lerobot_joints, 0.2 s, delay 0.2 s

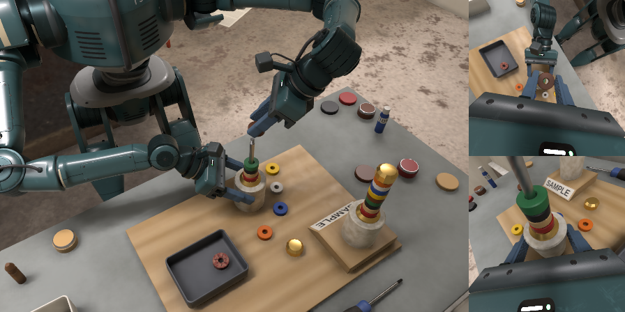R joints 60 15 -85 97 -141 36 -155, 448 168 70, 34 78 -53, 92 -40 1, 71. L joints 99 48 -86 86 -50 96 -79, 448 179 259, -31 -47 -82, -84 54 0, 32. Torso joints 362. Base. Camera 932 -81 784, -60 27 -75, 40 92 0
{"right_j1.pos": 59.6, "right_j2.pos": 14.5, "right_j3.pos": -84.6, "right_j4.pos": 97.4, "right_j5.pos": -141.2, "right_j6.pos": 36.0, "right_j7.pos": -154.7, "right_grip.pos": 65, "left_j1.pos": 98.7, "left_j2.pos": 48.0, "left_j3.pos": -86.1, "left_j4.pos": 85.8, "left_j5.pos": -50.4, "left_j6.pos": 95.9, "left_j7.pos": -79.1, "left_grip.pos": 29, "t1.pos": 362.4, "forward.pos": 0.0, "left.pos": 0.0, "turn_left.pos": 0.0}

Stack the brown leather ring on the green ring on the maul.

{"right_j1.pos": 59.6, "right_j2.pos": 14.6, "right_j3.pos": -84.6, "right_j4.pos": 97.5, "right_j5.pos": -141.2, "right_j6.pos": 36.1, "right_j7.pos": -154.7, "right_grip.pos": 56, "left_j1.pos": 97.4, "left_j2.pos": 47.2, "left_j3.pos": -86.2, "left_j4.pos": 86.1, "left_j5.pos": -51.3, "left_j6.pos": 94.2, "left_j7.pos": -79.2, "left_grip.pos": 0, "t1.pos": 362.6, "forward.pos": -0.1, "left.pos": 0.0, "turn_left.pos": 0.0}
